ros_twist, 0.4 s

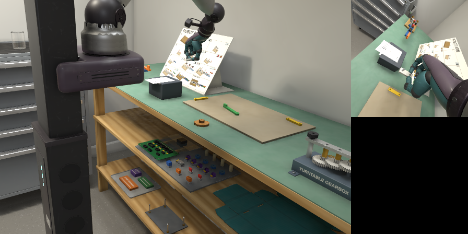R 531 191 1026, 0 -1 -100, 5 100 -1, 3, tips 18 34 106, 18 59 108, 7 45 63, -10 42 56, -22 41 51. Base. Camera -322 -919 1301, 54 77 -36, 83 -56 4

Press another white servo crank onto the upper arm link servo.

twist: {linear: {x: 0.000, y: 0.007, z: -0.001}, angular: {x: 0.00, y: 0.00, z: 0.01}}
gripper: {position: 0.000}
thumb: {thumb_x: 0.000, thumb_y: 0.000, thumb_z: 0.000}
index: {index_x: 0.000, index_y: 0.000, index_z: 0.000}
middle: {middle_x: 0.000, middle_y: 0.000, middle_z: 0.000}
ring: {ring_x: 0.000, ring_y: 0.000, ring_z: 0.000}
little: {little_x: 0.000, little_y: 0.000, little_z: 0.000}
cmd_vel: {linear: {x: 0.000, y: 0.000}, angular: {z: 0.000}}
